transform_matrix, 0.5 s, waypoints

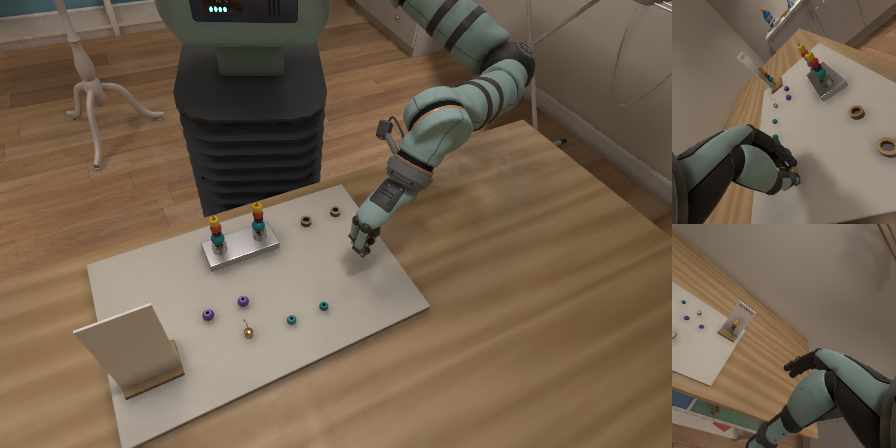R 435 -317 1135, 0 0 -100, 100 0 0, 81, tips 13 -10 103, 18 89 104, 3 90 105. L 516 169 900, 0 1 -100, -66 75 1, 5, tips 13 -31 105, 20 -49 106, 6 -49 106. Camera 895 31 1401, -63 14 -76, 13 99 8
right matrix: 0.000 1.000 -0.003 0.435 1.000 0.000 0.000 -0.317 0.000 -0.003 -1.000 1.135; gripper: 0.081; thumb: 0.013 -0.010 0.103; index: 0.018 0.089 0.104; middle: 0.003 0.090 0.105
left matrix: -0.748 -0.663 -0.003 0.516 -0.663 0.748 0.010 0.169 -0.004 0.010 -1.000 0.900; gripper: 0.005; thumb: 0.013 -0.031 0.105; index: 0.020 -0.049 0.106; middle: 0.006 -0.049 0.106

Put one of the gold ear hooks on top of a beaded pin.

right matrix: 0.000 1.000 -0.003 0.436 1.000 0.000 0.000 -0.318 0.000 -0.003 -1.000 1.135
left matrix: 0.028 -1.000 -0.005 0.495 -1.000 -0.028 -0.002 0.091 0.002 0.005 -1.000 0.940; gripper: 0.000; thumb: 0.013 -0.036 0.104; index: 0.019 -0.047 0.105; middle: 0.005 -0.047 0.104
